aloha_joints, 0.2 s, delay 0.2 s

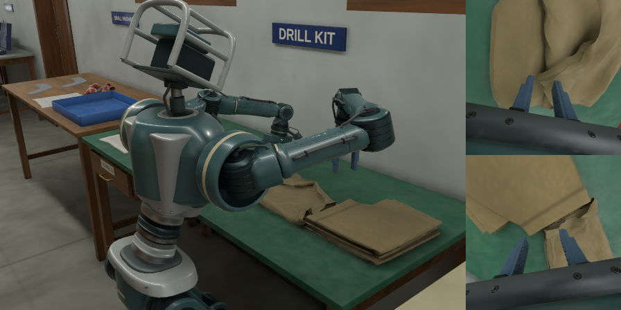R joints 107 30 -101 87 -75 89 -15, 503 -136 979, -1 -1 -100, -94 34 0, 50. L joints 91 26 -110 46 110 -91 -72, 565 269 847, -27 0 -96, -96 1 27, 30. Torso joints 338. Base. Camera -523 -1006 1519, 54 76 -35, 81 -59 -4
[1.591, 0.448, -1.926, 0.812, 1.915, -1.594, -1.259, 0.27, 1.867, 0.531, -1.768, 1.520, -1.312, 1.549, -0.262, 0.46, 0.338, 0.000, 0.000, 0.000]

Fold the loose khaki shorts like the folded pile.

[1.515, 0.350, -1.920, 0.598, 1.927, -1.663, -1.363, 0.27, 1.867, 0.531, -1.768, 1.520, -1.311, 1.549, -0.262, 0.46, 0.338, 0.000, 0.000, 0.000]
